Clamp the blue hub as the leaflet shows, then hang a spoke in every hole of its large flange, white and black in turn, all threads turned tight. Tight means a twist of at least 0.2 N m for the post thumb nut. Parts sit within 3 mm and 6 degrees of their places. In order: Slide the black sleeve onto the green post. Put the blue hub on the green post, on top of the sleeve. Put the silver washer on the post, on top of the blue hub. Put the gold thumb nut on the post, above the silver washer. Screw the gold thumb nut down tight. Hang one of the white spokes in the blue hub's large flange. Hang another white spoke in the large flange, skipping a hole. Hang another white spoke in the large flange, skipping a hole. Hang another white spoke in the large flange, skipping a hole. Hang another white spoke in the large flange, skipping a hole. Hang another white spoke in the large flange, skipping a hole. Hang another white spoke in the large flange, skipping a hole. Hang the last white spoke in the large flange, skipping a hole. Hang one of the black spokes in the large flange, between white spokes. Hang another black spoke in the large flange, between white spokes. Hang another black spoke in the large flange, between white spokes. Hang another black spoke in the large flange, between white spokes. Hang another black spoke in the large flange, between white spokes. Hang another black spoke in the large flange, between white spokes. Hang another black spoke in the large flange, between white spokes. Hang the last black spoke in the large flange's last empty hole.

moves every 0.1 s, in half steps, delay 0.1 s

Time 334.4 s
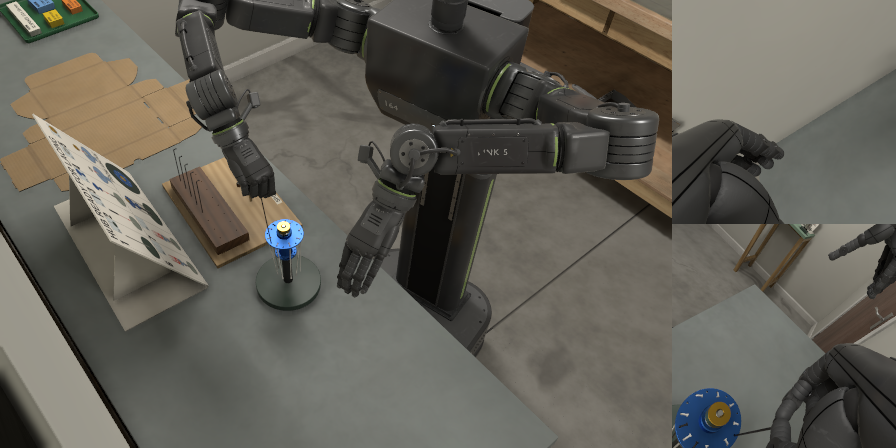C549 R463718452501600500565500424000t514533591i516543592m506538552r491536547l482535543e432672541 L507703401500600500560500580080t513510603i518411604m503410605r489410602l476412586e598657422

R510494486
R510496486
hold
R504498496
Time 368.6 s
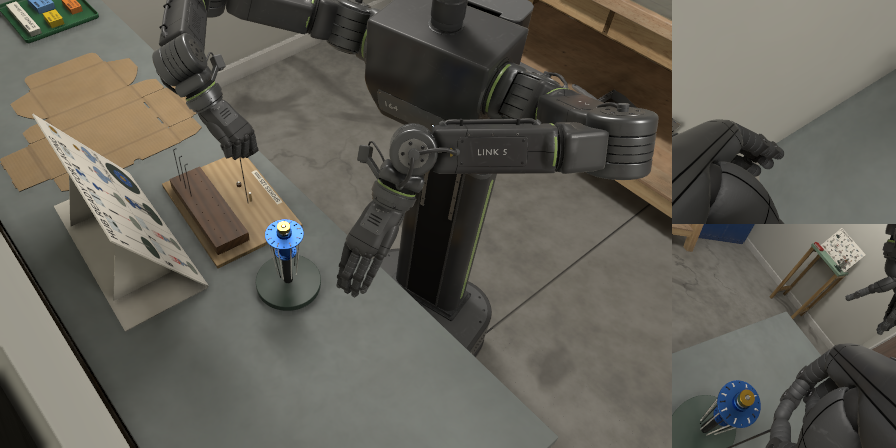C549 R458706464500600500585500448000t514533591i517542592m506537553r491536547l481535543e432669547 L507703402500600500560500580080t513510603i518411604m503410605r489410602l476412586e598657422

R624482444498454500500e526478393
R614504452500456498500e525492401
R597528461500462498500e523506413
R563544476500476498500e512516442
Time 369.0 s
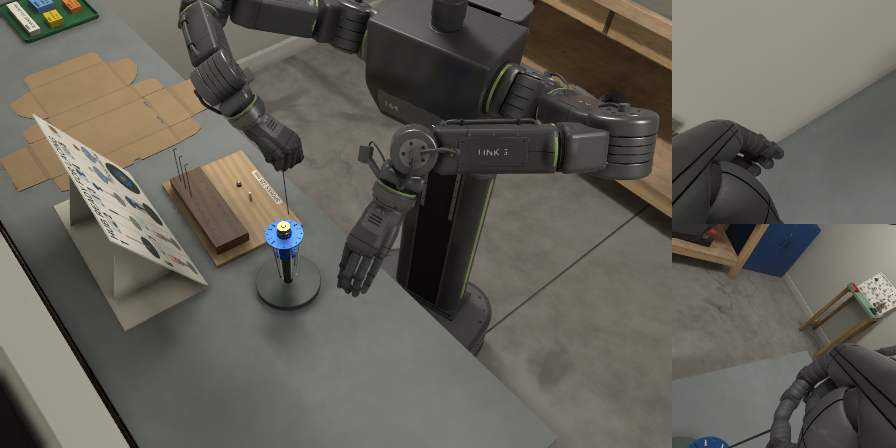C549 R477706455500600501596500472000t514533591i517542592m506537553r491536547l481535543e436667530 L507703401500600500560500580080t513510603i518411604m503410605r489410602l476412586e598657422

R532546489498488498500
R510534500
hold
hold
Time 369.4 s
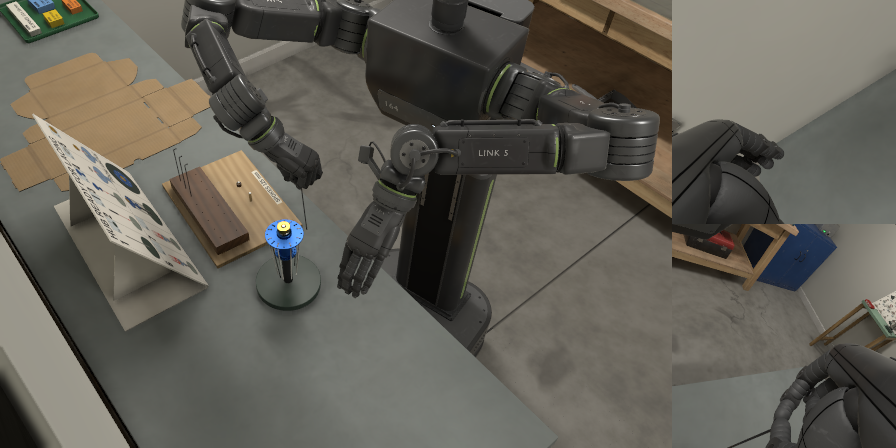C549 R481712453501600500597500477000t514533591i517542592m506537553r491536547l481535543e437669527 L507703401500600500560500580080t513510603i518411604m503410605r489410602l476412586e598656422

hold
hold
hold
hold
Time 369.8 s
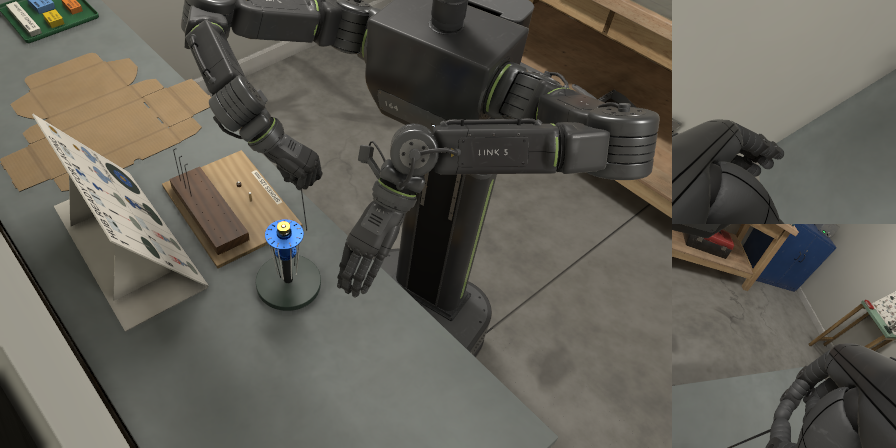C549 R481712453501600500597499477000t514533591i517542592m506537553r491536547l481535543e436670527 L507703401500600500560500580080t513510603i518411604m503410605r489410602l476412586e598657422

hold
R498498504
hold
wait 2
R496506506
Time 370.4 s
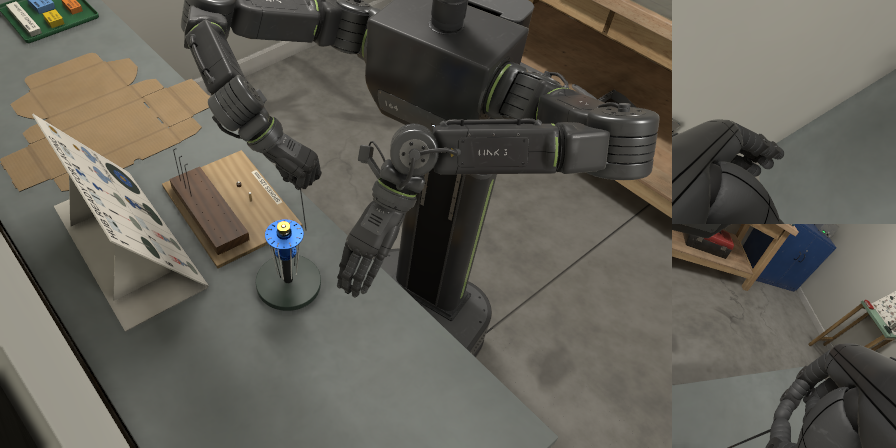C549 R481712453501600500597499477000t514533591i517542592m506537553r491536547l481535543e436670527 L507703402500600500560500580080t513510603i518411604m503410605r489410602l476412586e598657422

R490512510
R486518512
R488518512
R492518508
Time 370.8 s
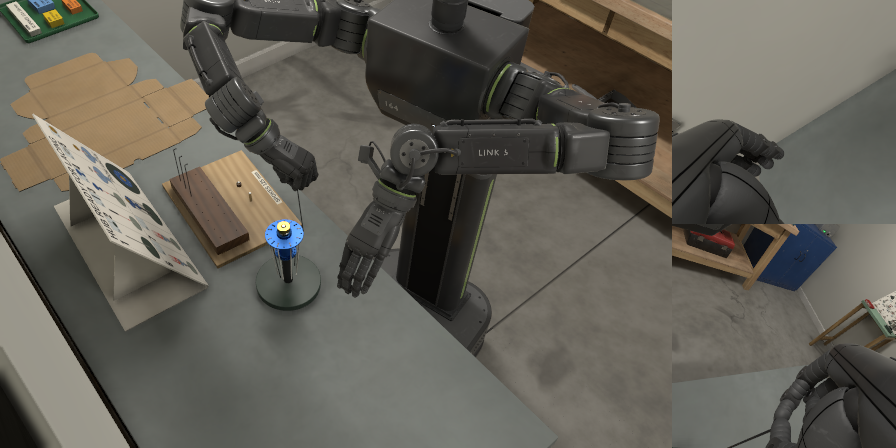C549 R479715454501600500597499477000t514533591i517542592m506537553r491536547l481535543e435671529 L507703402500600500560500580080t513510603i518411604m503410605r489410602l476412586e598657422

R498514504
R500512502
R502510502
R502508502
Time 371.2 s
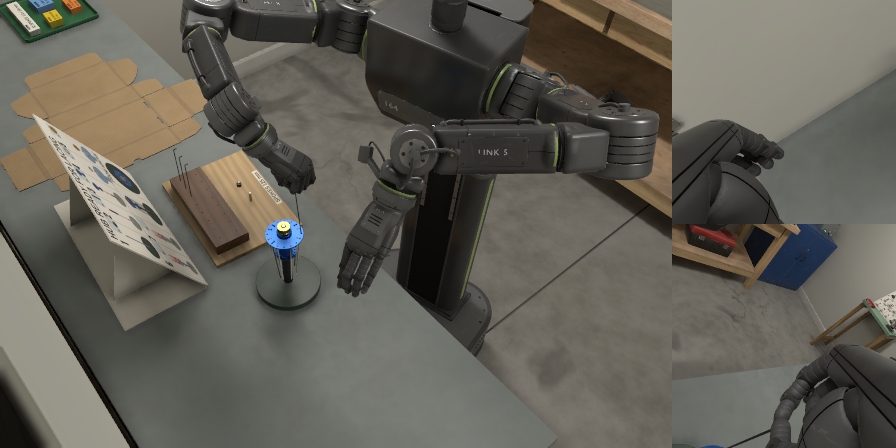C549 R478717455501600500597499477000t514533591i517542592m506537553r491536547l481535543e435673529 L507703401500600500560500580080t513510603i518411604m503410605r489410602l476412586e598657422

hold
hold
hold
hold
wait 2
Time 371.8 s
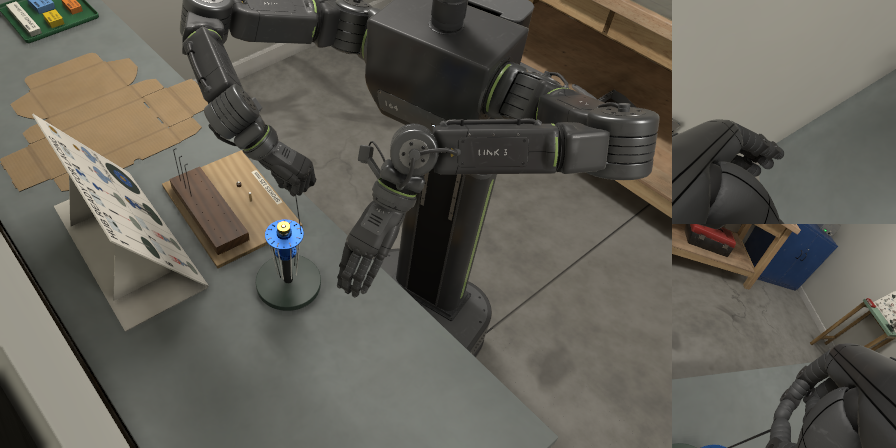C549 R478718455501600500597499477000t514533591i517542592m506537553r491536547l481535543e435673529 L507703402500600500560500580080t513510603i518411604m503410605r489410602l476412586e598657422

hold
hold
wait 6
Rt503509494i501493495l500500499
hold
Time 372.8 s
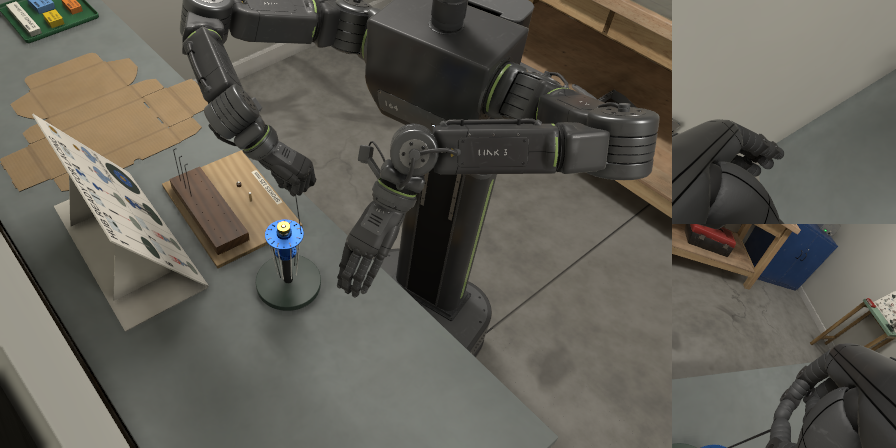C549 R478718455501600500597499477000t514533591i517542592m506537553r491536547l481535543e435673529 L507703402500600500560500580080t513510603i518411604m503410605r489410602l476412586e598657422

Rt503510494i501492495
R502512500500488504500t504517489i503487490m500500501l501499501
R506528500502470508500t506523482i505481483e511506466
R508540498500442514500i505480482e520508445
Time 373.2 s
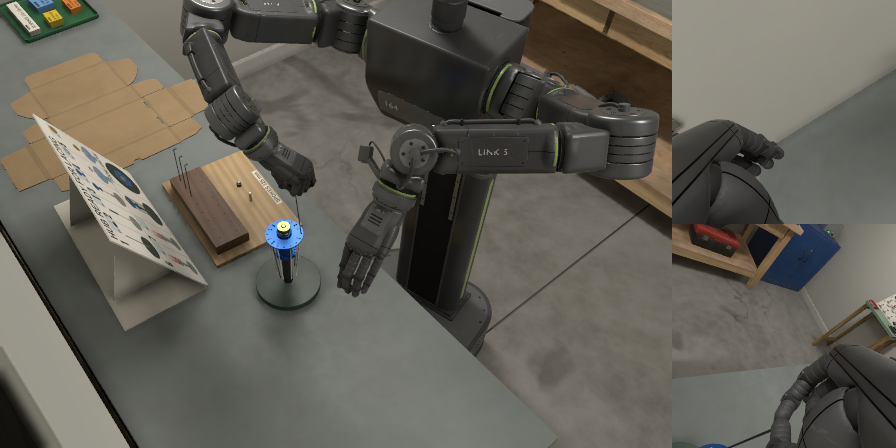C549 R478720455499600500598501483000t514533591i516542592m506537553r491536547l482535543e435673527 L507702402500600500560500580080t513510603i518411604m503410605r489410602l476412586e598657422

R510540498499416520500t506523481m500500499l500501500e537486427
R510538500495400524500e551464422
R508536500493392526500e565440424
R506536502489390524500t506522483i505482484e570432434
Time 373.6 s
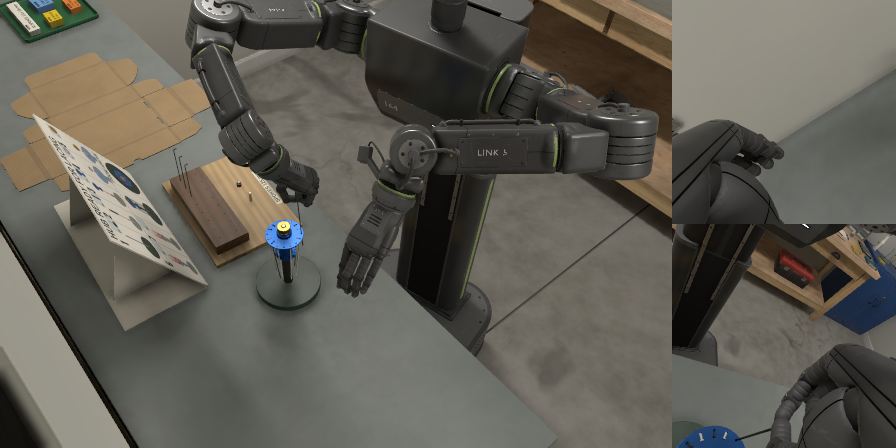C549 R479727454488599494593513535000t514533591i516542592m506537553r491536547l481535543e442669515 L507703401500600500560500580080t513510603i518411604m503410605r489410602l476412586e598657422

R504536504489388520500t505519486i504484487e570438442
R502540504490388514500t504516489i503487490m500500501r500499500l501499500e562454452
R500542504490388510500t504513491i502489492m500500502r500499501l501499501e551470460
R498548502490390506500t504511492i502492494m500500503r500499502l501499502e533490469
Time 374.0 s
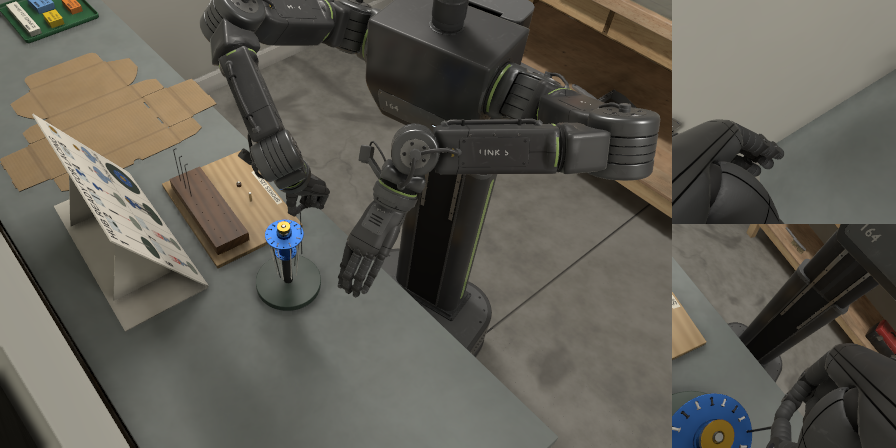C549 R480734453488597479551524582000t514533591i516542592m506537553r491536548l482535543e453660507 L507703401500600500560500580080t513510603i518411604m503410605r489410602l476412586e598657422

R498556502490398506500e517510475
R500556502492424504500t504513492i502490494m500500502e507520480
R500554504494456502500t504512493i502491494e501524484
R502536502t502506497i501496498m499500500e500518488
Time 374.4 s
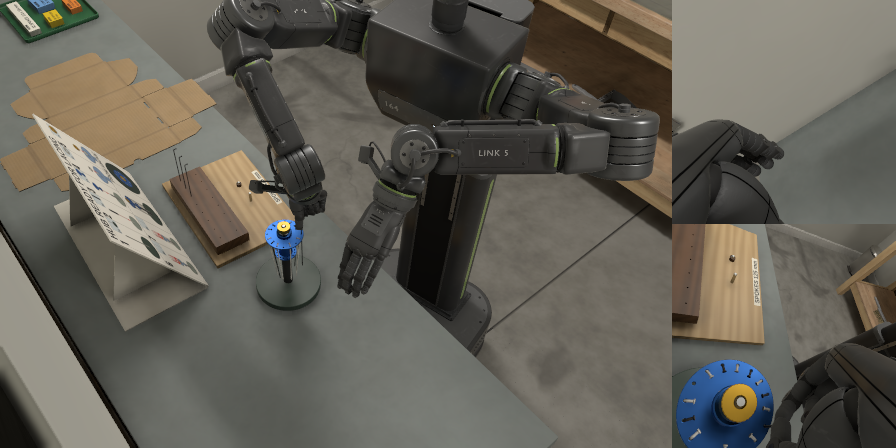C549 R480743453498596471507529595000t514533591i516542591m506537556r491535549l482534545e455662503 L507703401500600500560500580080t513510603i518411604m503410605r489410602l476412586e598657422

Rt500499500i500501500m500500499
R502504502
R500496504t500498500i500502500
R498478506500504500500t500497500i499503500
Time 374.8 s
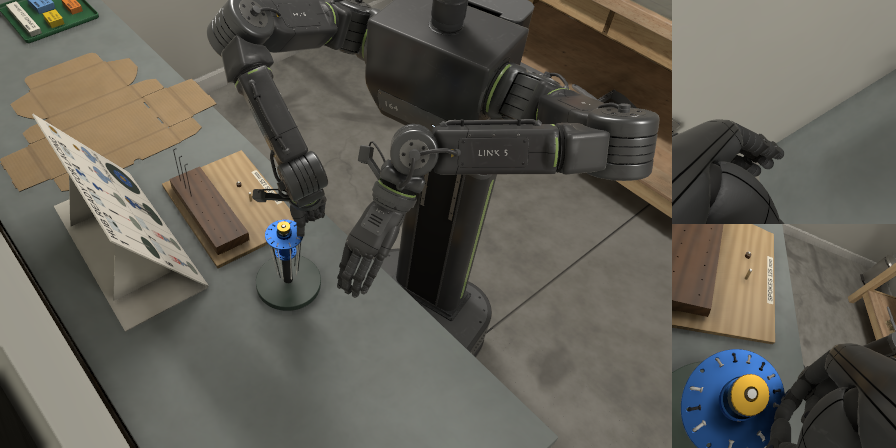C549 R480745453499595470505530595000t514532590i516543591m506537555r491535549l482534545e455663503 L507703401500600500560500580080t513510603i518411604m503410605r489410602l476412586e598657422

R492454508502510500500t500495500i499504500
R469444515504532498500t500494500i498508500m500500503r500499502l500500501e487476530
R441446526506562498500t500497500i499507500m500500502r500498503l500500502e478476543
R417468539508588496500m500498504l500500503e464486555
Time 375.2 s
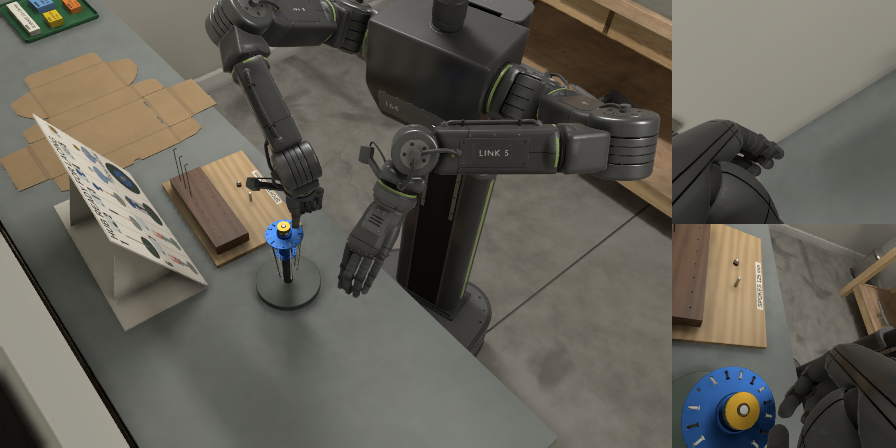C549 R475738455495596472520528594005t514526591i515551591m506537557r491534551l482534546e453659507 L507703401500600500560500580080t513510603i518411604m503410605r489410602l476412586e598657422

R402490549510600494500m500500505r500499503e454500562
R396506552510604492500e446514568
R394516554510606492500l500500501
R394518558508606490500r500500501e435544588
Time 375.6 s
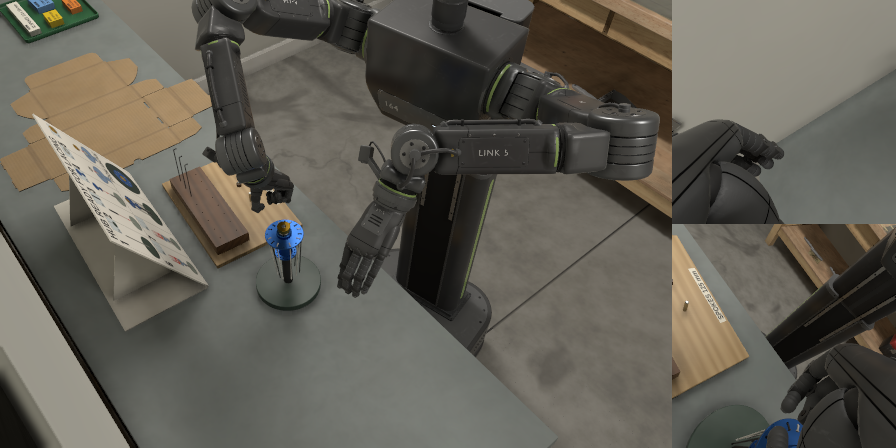C549 R458737463485598484571521567006t514526591i515552591m506537562r491533554l482534548e444660519 L507703401500600500560500580080t513510603i518411604m503410605r489410602l476412586e598657422

R396520562508606490500e432558602
R398520569504606490500r500501501e436566618
R401520575504606488500e446572628
R405520583502606488500l500499501e459568637
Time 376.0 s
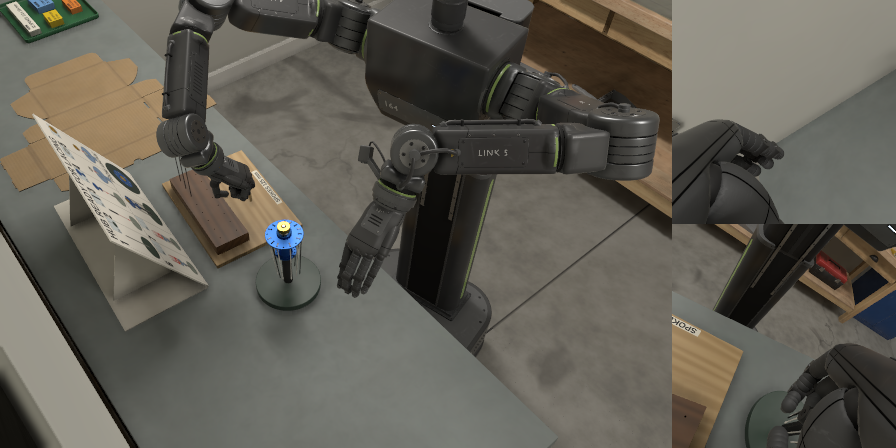C549 R440741474486599497598514513006t514526591i515552591m506537562r491534555l482534549e433670539 L507703402500600500560500580080t513510603i518411604m503410605r489410602l476412586e598657422

R409520587500606488500e473570643
R417520587498604490500e489566646
R427518586496598492500l501500501e503566642
R441516580496590492500e514560627
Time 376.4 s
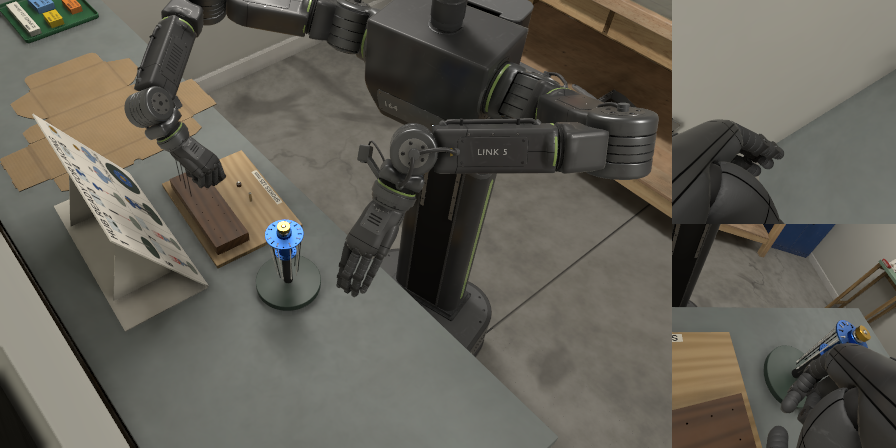C549 R427744487492600503591508460006t514526591i515552591m506537562r491534555l481533550e430679558 L507702402500600500560500580080t513510603i518411604m503410605r489410602l476412586e598657422

R449516574496580494500
R458514569494574494500
R462514565494570496500
R464512561494566496500
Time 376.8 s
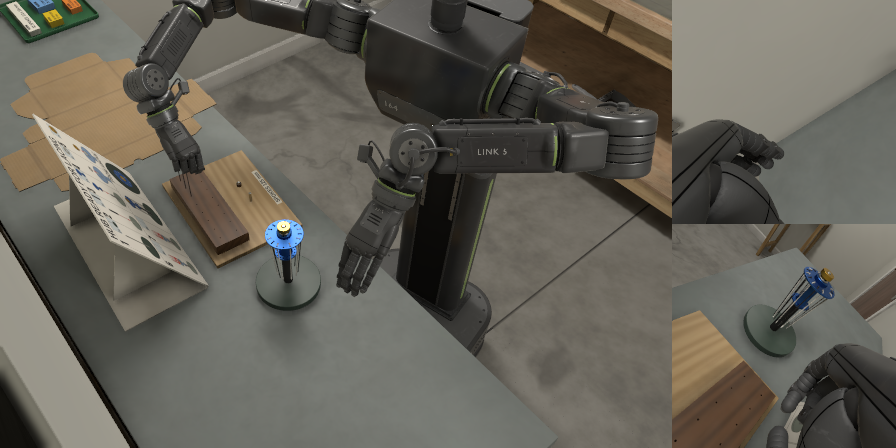C549 R418747501499600502559503419006t514526591i515552591m506537562r491534555l482533550e434690583 L507703402500600500560500580080t513510603i518411604m503410605r489410602l476412586e598657422

R468512555494560498500
R477508541496544498500
hold
hold
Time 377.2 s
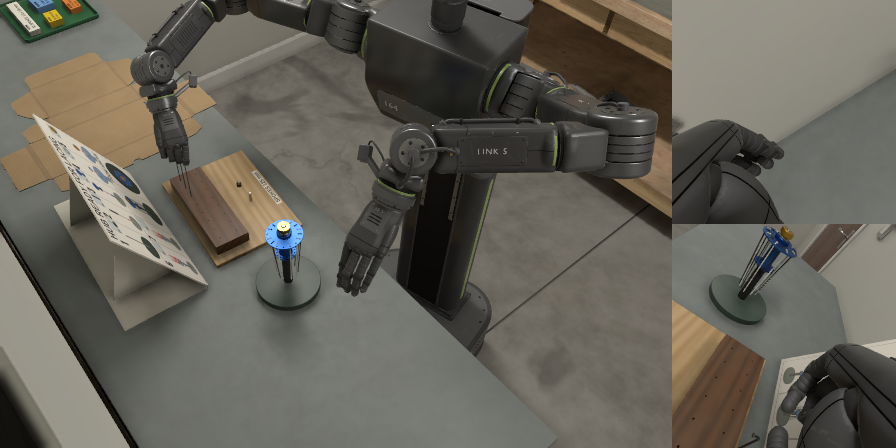C549 R413749509501600500534500406006t514526591i515552591m506537562r491534555l482533550e439695593 L507702402500600500560500580080t513510603i518411604m503410605r489410602l476412586e597657422

hold
hold
hold
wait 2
R504496500
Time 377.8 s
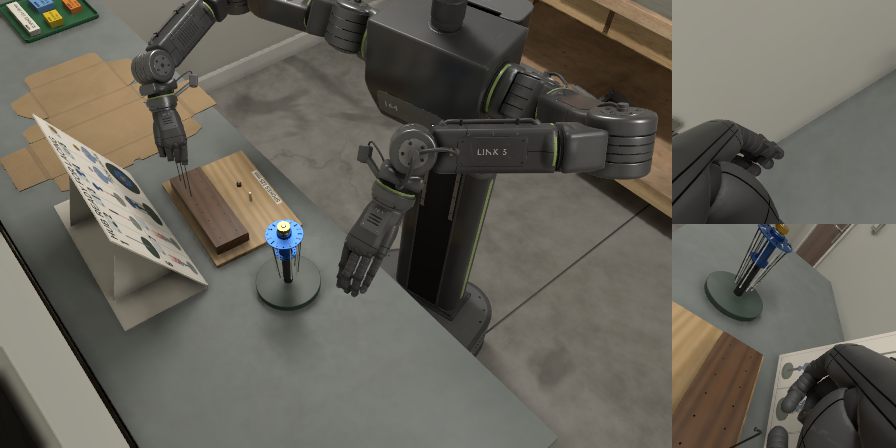C549 R413749509501600500533500406006t514526591i515552591m506537562r491534555l482533550e440695593 L507702402500600500560500580080t513510603i518411604m503410605r489410602l476412586e597657422

R506496500
hold
R504498500
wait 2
R502516500
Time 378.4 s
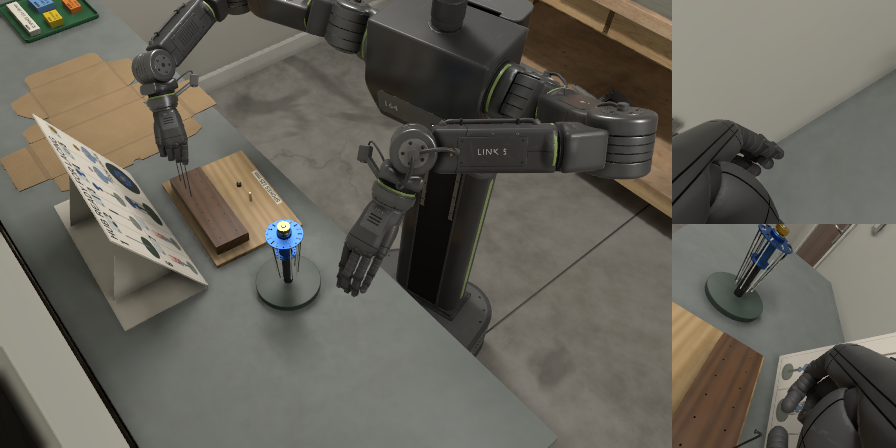C549 R413749508501600500533500406006t514526591i515552591m506537562r491534555l482533550e440695593 L507703402500600500560500580080t513510603i518411604m503410605r489410602l476412586e597657422

R502530500
R504536502
R504532502
hold
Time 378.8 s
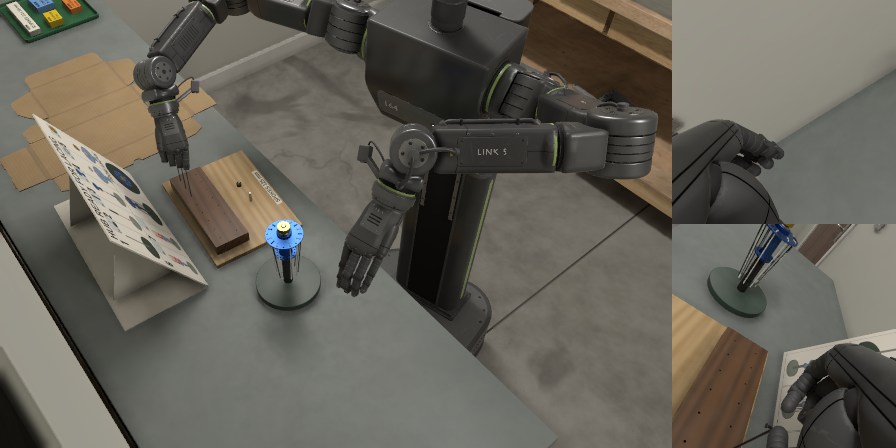C549 R413754508501600500533500406006t514526591i515552591m506537562r491534555l482533550e439695592 L507703402500600500560500580080t513510603i518411604m503410605r489410602l476412586e597657422

hold
hold
hold
Rt501505500i501495500
hold
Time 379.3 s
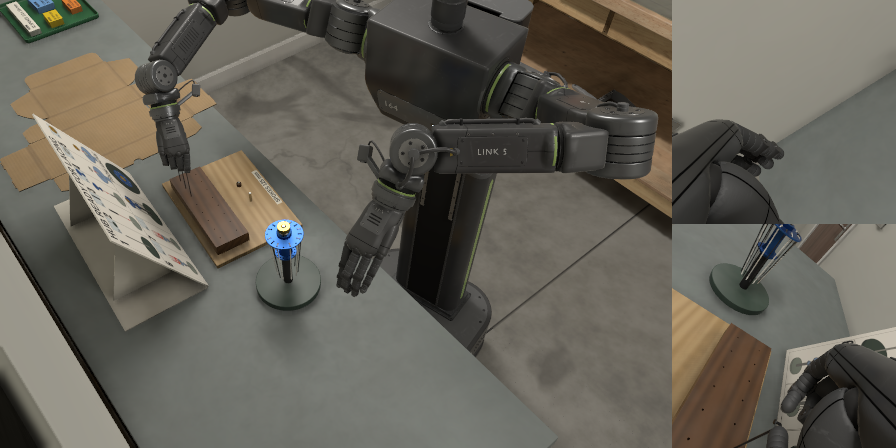C549 R413755509501600500533500406004t514527591i515551592m506537562r491534555l482533550e439695592 L507702402500600500560500580080t513510603i518411604m503410605r489410602l476412586e597657422

Rt500504500i500495500
Rt500503500i500495500
Ri501495500
Rt500503500i501496500
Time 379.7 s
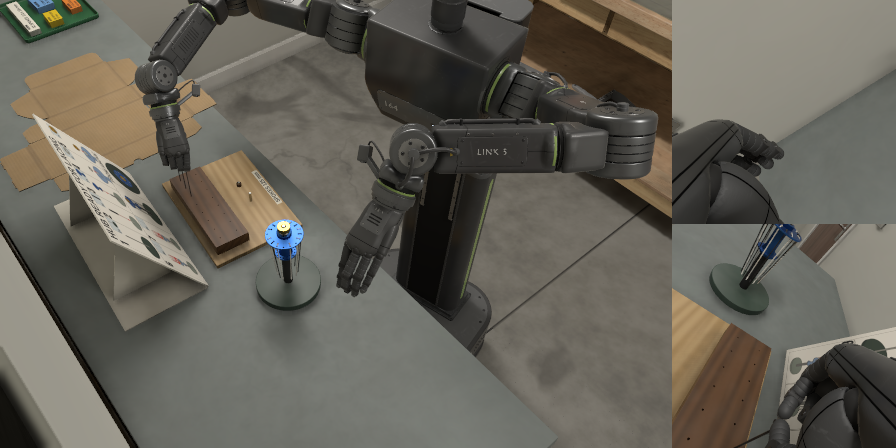C549 R413755509501600500533500406000t515532591i516545592m506537562r491534555l482533550e439695592 L507703402500600500560500580080t513510603i518411604m503410605r489410602l476412586e597657422

Rt500504500
Rt500504500
R502494500t500502498i500497498
R500488498t501504496i501493495m500500498r500500498l500500498
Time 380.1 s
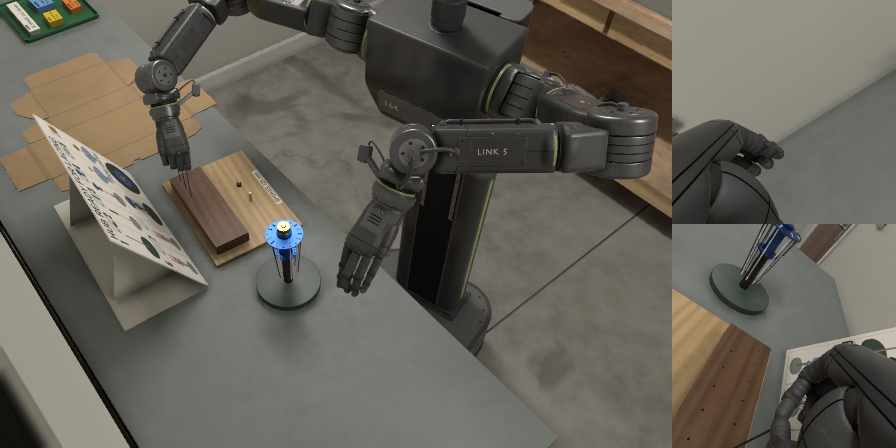C549 R413755509501600500533500406000t514534591i516544592m506537562r491534555l482533550e439695592 L507703402500600500560500580080t513510603i518411604m503410605r489410602l476412586e597657422

R500478498t502507494i502491493m500500497
R500470500i502491494r500500497
R502472500m500500497l501500498
Rr500500498
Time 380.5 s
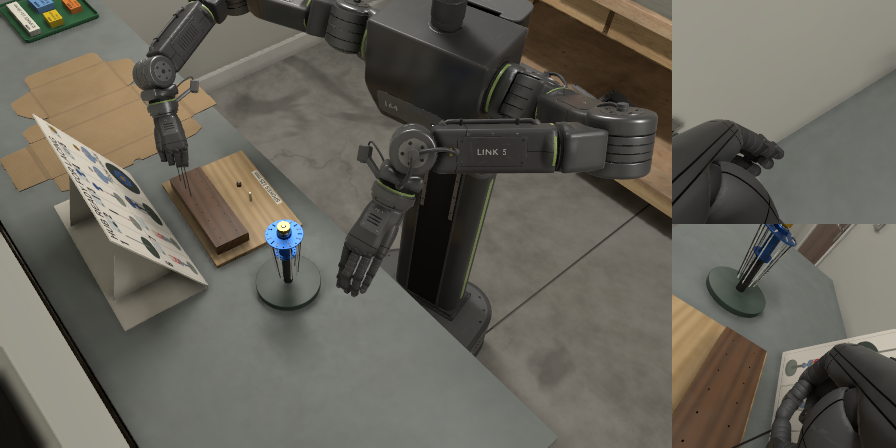C549 R413752508501600500533500406000t514533590i516543592m506537559r491534553l482533548e439695592 L507703402500600500560500580080t513510603i518411604m503410605r489410602l476412586e597657422

Rt501507497i501493496m500500497r500500498l501500498
Rt501504498i501495497r500500498l500500498
Ri499497498m500500498r500500498
Ri498497498m500500498r500501498l500500498
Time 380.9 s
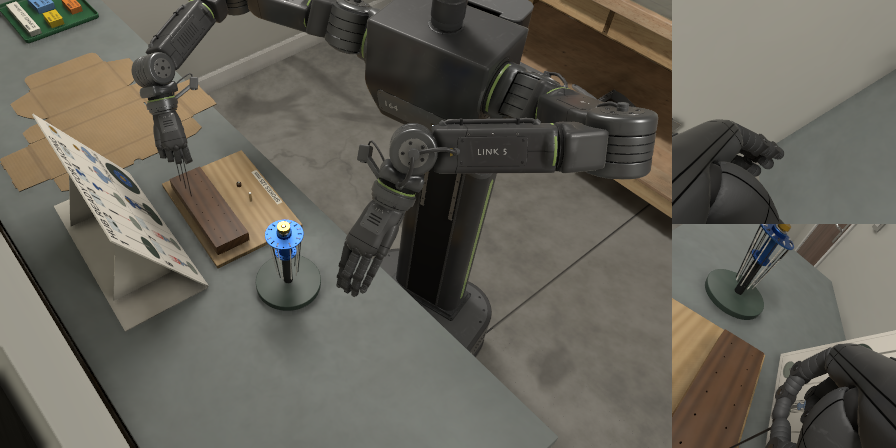C549 R413751508501600500533500406000t514533590i517542591m506537556r492534550l482533545e439695592 L507703402500600500560500580080t513510603i518411604m503410605r489410602l476412586e597657422

R504494502l500501499
R504480502l500501499
R502462500r500501499
R502442500t502505498
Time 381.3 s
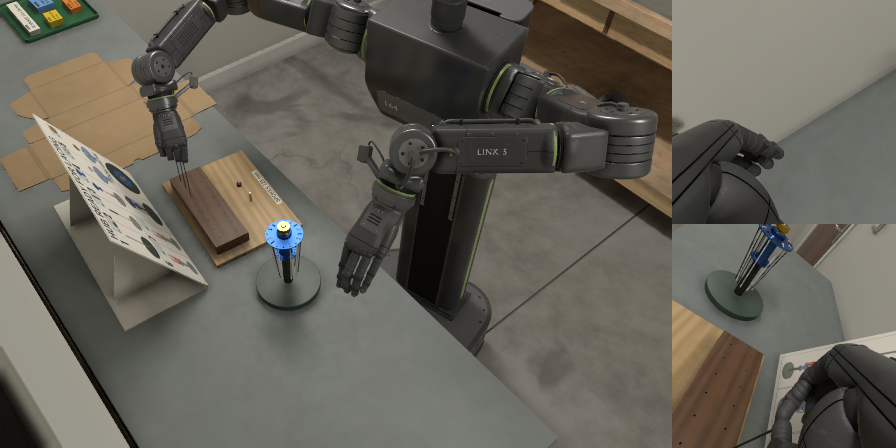C549 R413748508501600500533500406000t514533590i516543591m506537554r492535549l482534544e440695593 L507703402500600500560500580080t513510603i518411604m503410605r489410602l476412586e597657422

R502424500m500500499r500501499l500501499
R502404500i501496497r500501499
R504386498t502506497i501495497m500501499
R515380484500494500500i501494496
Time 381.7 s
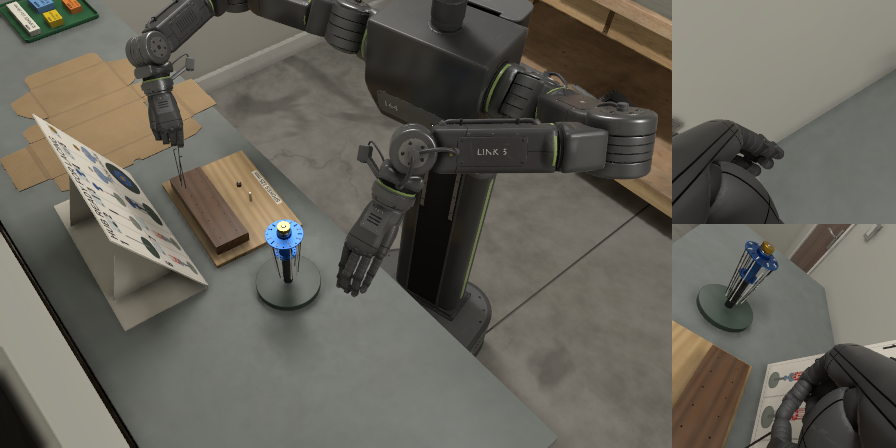C549 R413736508500600500533500406000t514533590i516543591m506537553r492536548l482535543e440694593 L507703402500600500560500580080t513510603i518411604m503410605r489410602l476412586e597657422

R525386465500486500500t502507496i501493496r500500499
R544410435500476500500t502508495i502493495
R559438412500468500500i501492495
R572458398500462500500t502506497i500495497e467444411
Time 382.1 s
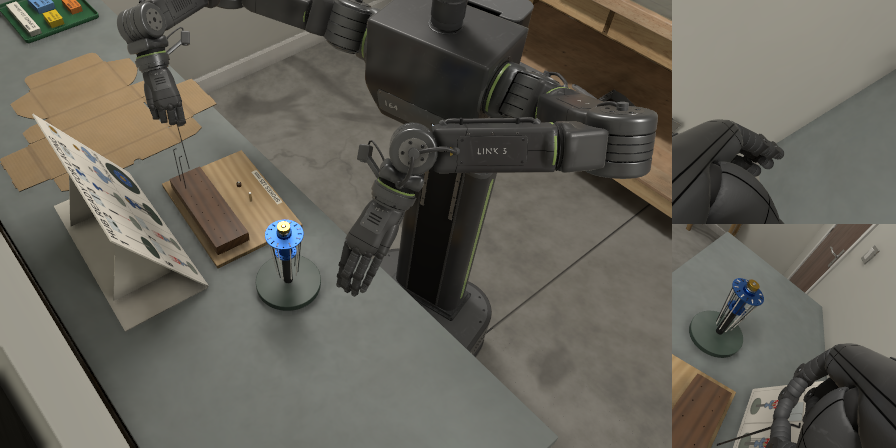C549 R417718501500600500541500409000t514533590i516542591m506538553r492536547l482535543e437689588 L507702402500600500560500580080t513510603i518411604m503410605r489410602l476412586e597657422

R580468397500458500500r500500501
R588470399500458500500t502507496i501494496m500499501
R593472405498460500500
R599472409498460500500
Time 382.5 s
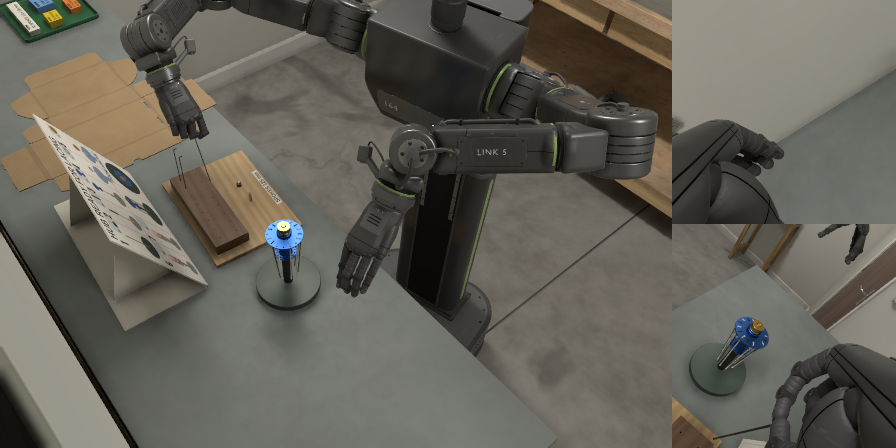C549 R432712482500600501564500423000t515533590i519542591m506537554r492536548l482535543e431679569 L507703402500600500560500580080t513510603i518411604m503410605r489410602l476412586e598657422

R603472416498460500500e495460402
R609472422498458500500e501460404
R613472428498458498500
R614470430498458498500
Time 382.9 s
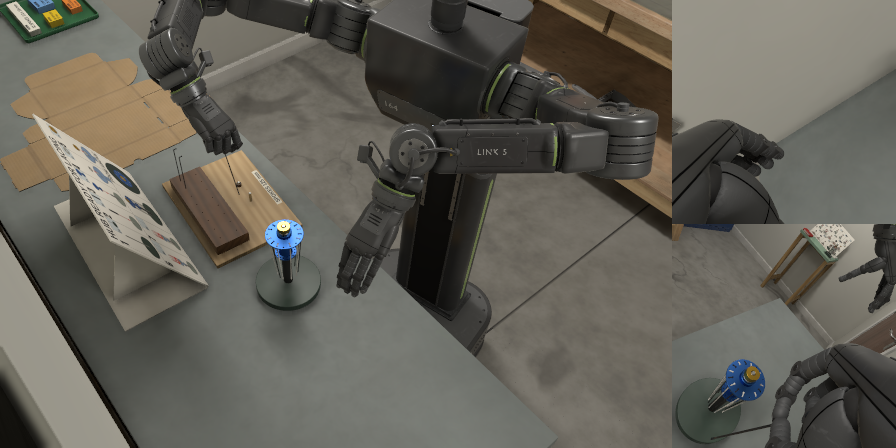C549 R447708469500600500579500438000t515533590i519542591m506537554r492536548l482535543e431674557 L507703402500600500560500580080t513510603i518411604m503410605r489410602l476412586e598657422

R614472432500460498500
R613478428500458500500e526474387
R609488426500460500500e534478381
R597510429498462500500e534494389
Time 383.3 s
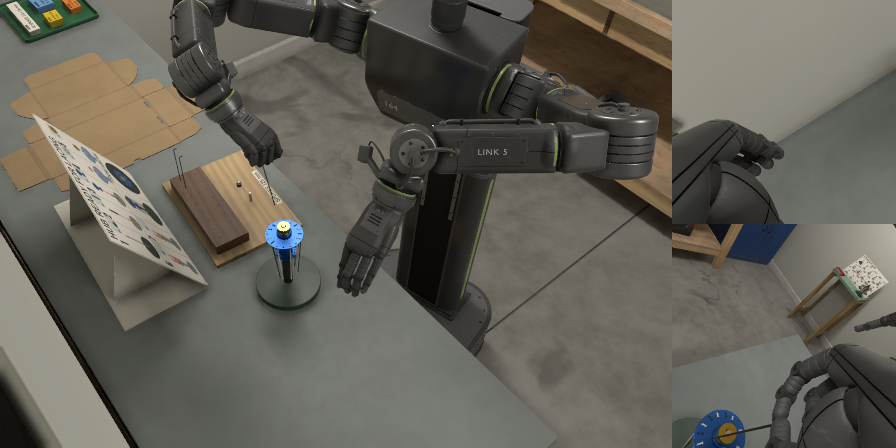C549 R466704457500600501591500459000t515533590i519542591m506537554r492536548l482535543e433669539 L507703402500600500560500580080t513510603i518411604m503410605r489410602l476412586e598657422

R580534439498468498500t502505497i499496497e529512405
R551548458498480498500t502504498m500500501r500499501l501499501
R527548479498490498500
R510532494498496500500i499496498m500500502r500499502l500499502
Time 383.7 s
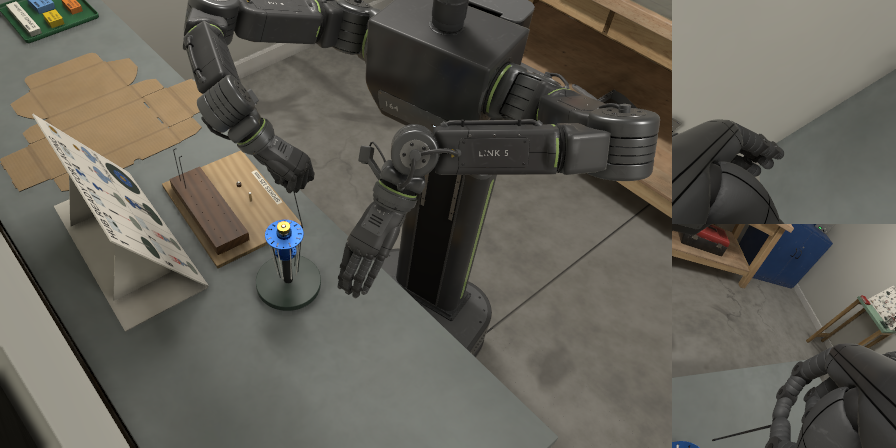C549 R478710446500600501597500476000t515533590i518542591m506537555r492535549l482535544e438670521 L507703401500600500560500580080t513510603i518411604m503410605r489410602l476412586e598657422

hold
hold
hold
hold
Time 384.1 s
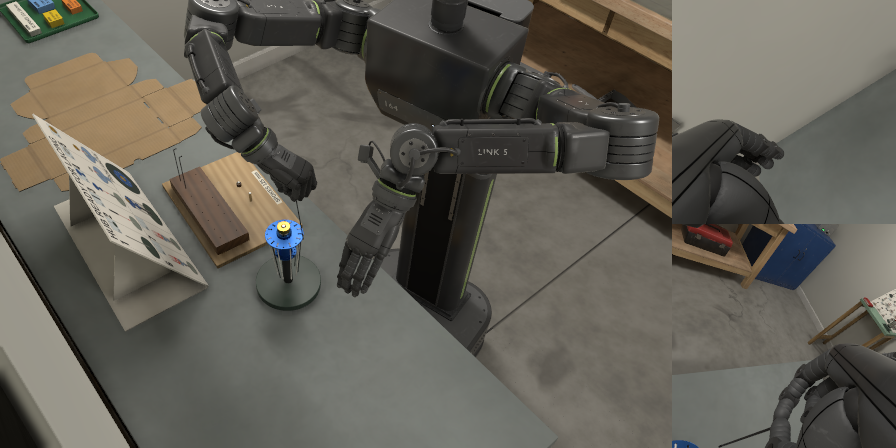C549 R479712446500600500597500477000t515533591i517542592m506537556r492535550l482534545e438671521 L507702402500600500560500580080t513510603i518411604m503410605r489410602l476412586e598657422

Rt503506497
hold
R498500504t503507496i500495497m500500499r500501499l501500499
R498500504t502508496i500494496
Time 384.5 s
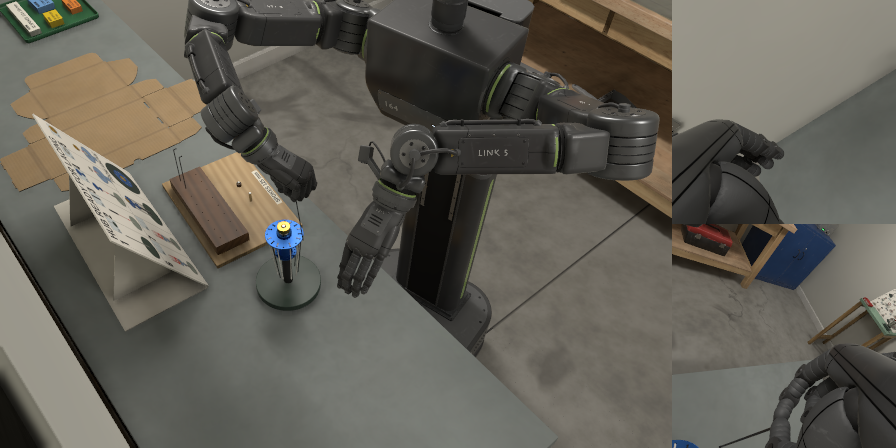C549 R479712446500600500597500477000t515533591i517542592m506537556r492535550l482534545e438671521 L507703401500600500560500580080t513510603i518411604m503410605r489410602l476412586e598657422

Rt503509495m500500498r500501498
Ri501493495l500501499
hold
hold
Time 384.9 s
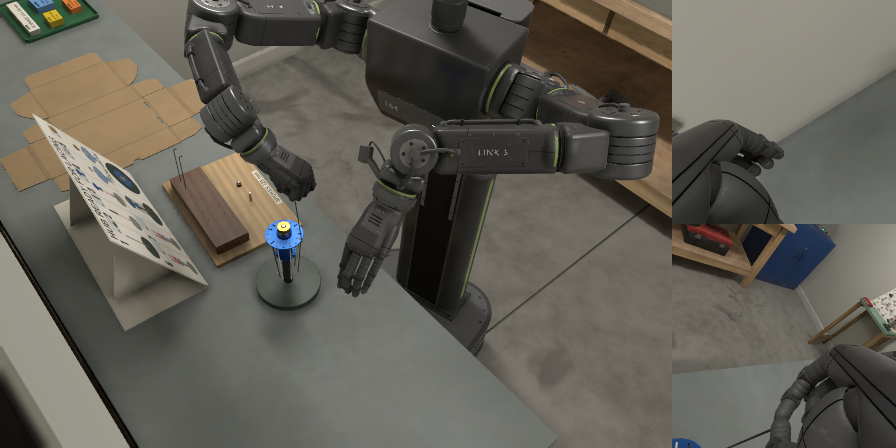C549 R478712446500600500597500477000t515533591i516543592m506537554r492536548l482535544e438671521 L507703402500600500560500580080t513510603i518411604m503410605r489410602l476412586e598657422

R494504508i502493496m500501499r499500499l500500499
R486510512
R482516513
R482518511
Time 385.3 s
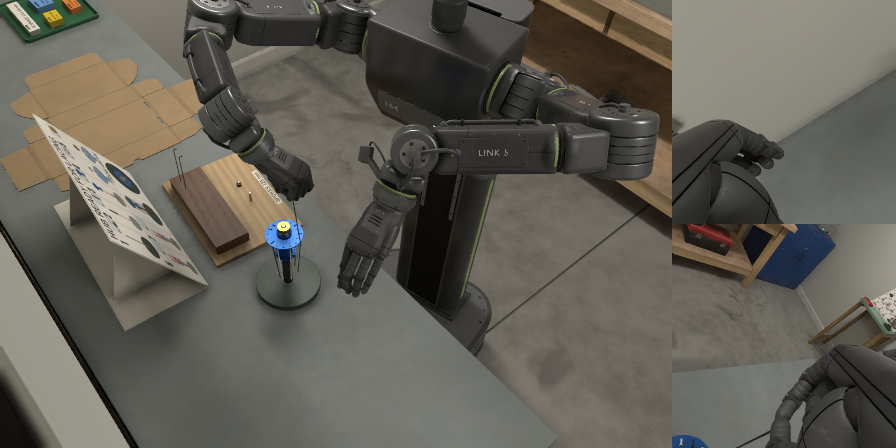C549 R477714447500600500597500477000t515533591i516543592m506538553r491536547l482535543e437672522 L507703402500600500560500580080t513510603i518411604m503410605r489410602l476412586e598657422

R490516508
R496514504
R502514502
R502512502
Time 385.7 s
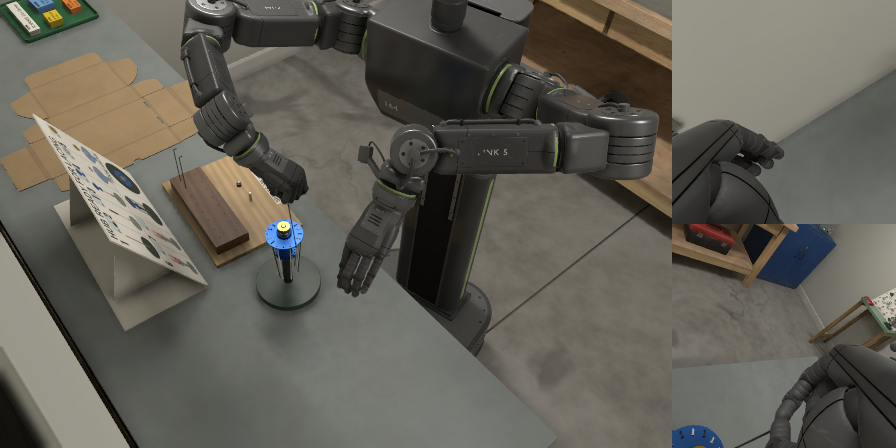C549 R475716448500600500597500477000t515533591i516543592m506538553r491536547l482535543e436674523 L507703402500600500560500580080t513510603i518411604m503410605r489410602l476412586e598657422

R502508502
hold
hold
hold
R502490504
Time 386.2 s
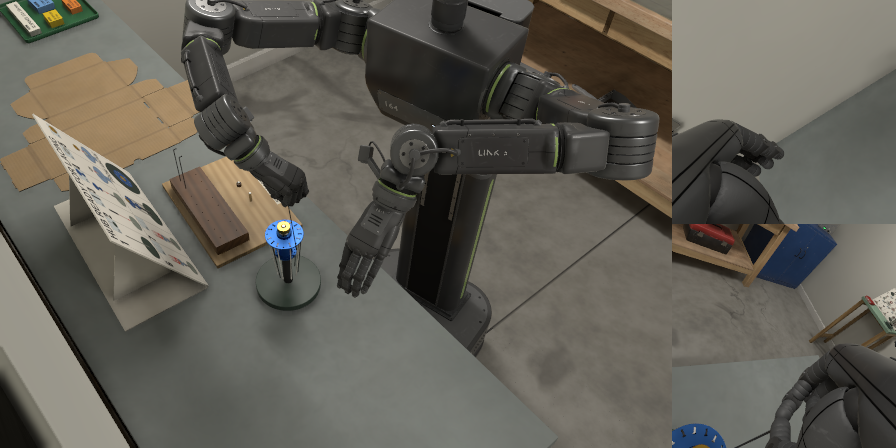C549 R475718448500600500597500477000t515533591i516543592m506538553r491536547l482535543e436674523 L507703402500600500560500580080t513510603i518411604m503410605r489410602l476412586e598657422

R502484504e504488498
R502478502
R502478502
R502482502
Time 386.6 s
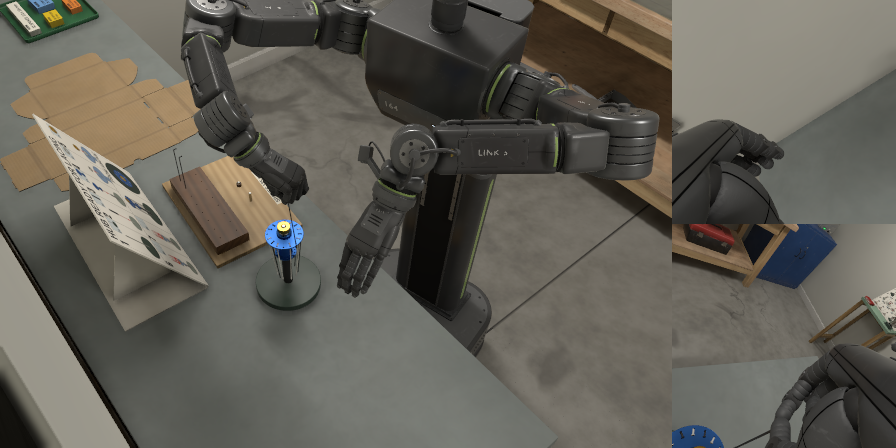C549 R475716448500600500597500477000t515533591i516543592m506538553r491536547l482535543e437673523 L507703402500600500560500580080t513510603i518411604m503410605r489410602l476412586e598657422

hold
hold
hold
hold
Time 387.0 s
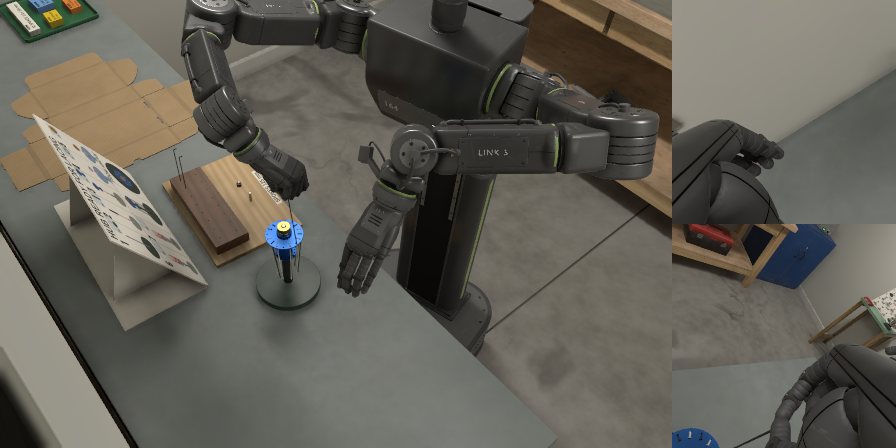C549 R475714448500600500597500477000t515533591i516543592m506538553r491536547l482535543e437672523 L507703402500600500560500580080t513510603i518411604m503410605r489410602l476412586e598657422

R498504512
R495508520
R495512524
R497514520
R500514512
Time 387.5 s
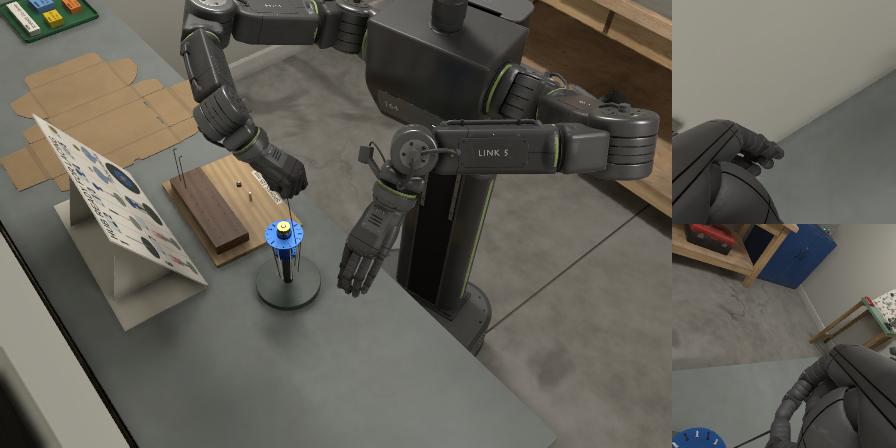C549 R474715451500600500597500477000t515533591i516543592m506538553r491536547l482535543e436673526 L507703402500600500560500580080t513510603i518411604m503410605r489410602l476412586e598657422

R502512506
R504508498
R508506494
R510504490
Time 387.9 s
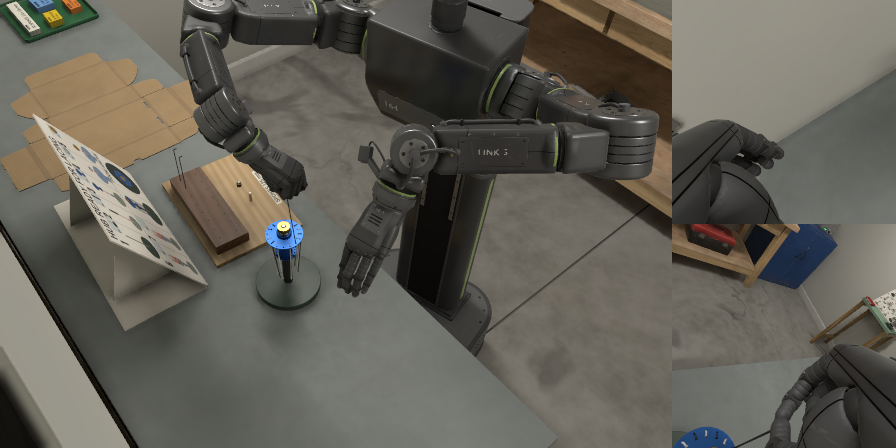C549 R475717451500600500597500477000t515533591i516543592m506538553r491536547l482535543e435674526 L507703402500600500560500580080t513510603i518411604m503410605r489410602l476412586e598657422

R512502488
R510500490
hold
hold
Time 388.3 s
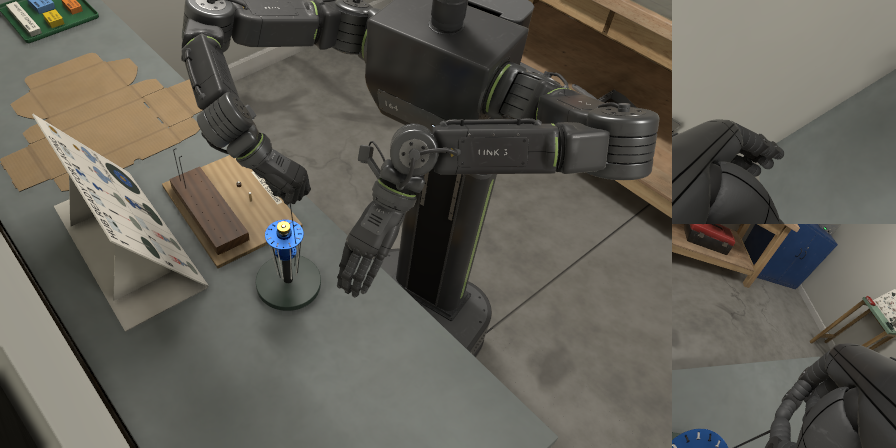C549 R476718449500600500597500477000t515533591i516543592m506538553r491536547l482535543e436674524 L507703402500600500560500580080t513510603i518411604m503410605r489410602l476412586e598657422

hold
hold
R502520500500486502500t503515491i503488491
R504540498500470506500t505521484i505481484e511514466
R508556496500442512500t505523482i505480482e524512443
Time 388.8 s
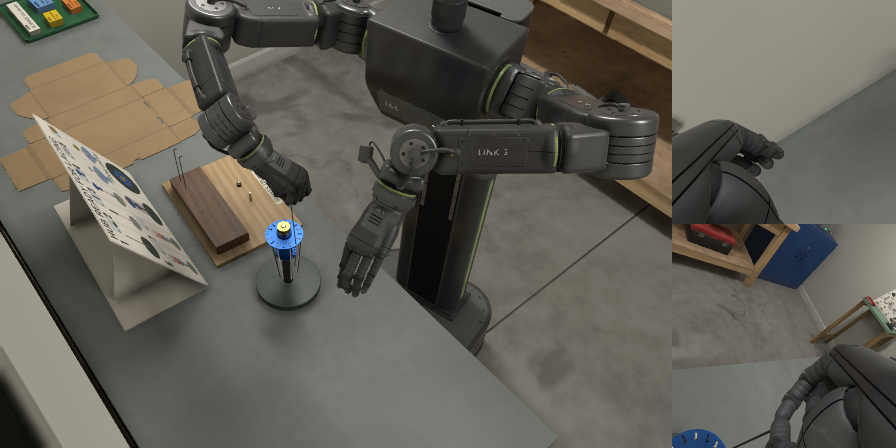C549 R476718449500600500598500478000t515533591i516543592m506538553r491536547l482535543e436674523 L507702402500600500560500580080t513510603i518411604m503410605r489410602l476412586e598657422

R510562494499420518500t505524481i505479481e541496427
R510566496497404518500e557474418
R508570496495400516500e569458418
R506576500496406512500e569464426
